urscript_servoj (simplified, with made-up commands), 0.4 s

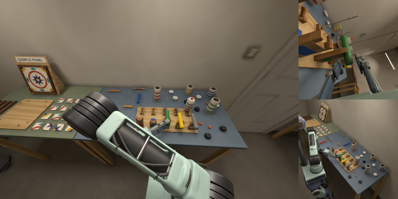R joints -76 58 -6 125 -61 84 91, 338 118 122, 70 -72 -1, 0 -1 100, 48. Torso joints 397. Base. Camera -1 152 675, 68 14 -72, 21 -98 0
servoj([-1.3307, 1.0111, -0.0982, 2.1881, -1.0664, 1.4629, 1.5904])
rq_move(166)
set_torso([0.397])
set_base([0.000, 0.000, 0.0000])

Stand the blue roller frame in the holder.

servoj([-1.3830, 0.9801, -0.0474, 2.1411, -0.9847, 1.5330, 1.5490])
